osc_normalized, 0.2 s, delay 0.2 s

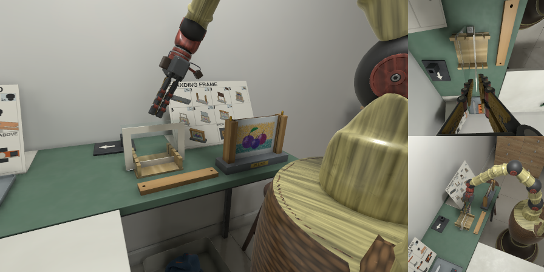R 624 21 989, 15 43 -89, -94 33 0, 14. Base. Camera 16 414 1163, 66 -67 -35, -71 -71 3

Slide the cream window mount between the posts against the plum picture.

[-0.001, -0.001, -0.067, 0.000, 0.000, 0.000, 0.79, 0.000, 0.000, 0.000]
